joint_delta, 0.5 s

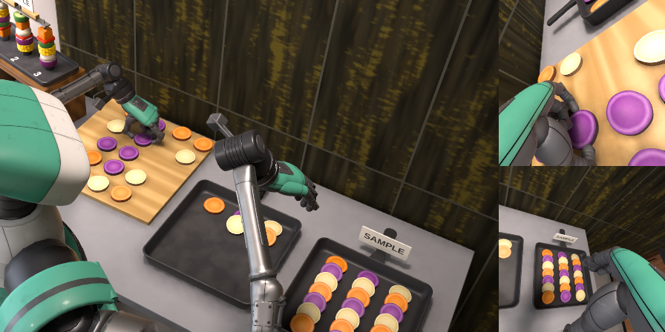R joints 102 52 -61 117 -103 103 -120, 434 -157 396, 0 0 -100, 100 0 0, 96, tips 15 -12 123, 21 106 124, 4 106 125, -13 107 122, -28 104 102. L joints 25 52 -4 62 84 -77 -72, 480 493 16, 0 1 -100, -67 75 0, 32, tips 15 -14 111, 15 -79 111, 6 -43 73, -10 -40 65, -22 -39 59. Torso joints 320. Base. Camera -119 -788 1278, 44 58 -68, 85 -52 10

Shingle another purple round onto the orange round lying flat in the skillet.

L486516512559503487550483t501493499i501506498m500500494r500500494l502499496 B500500500
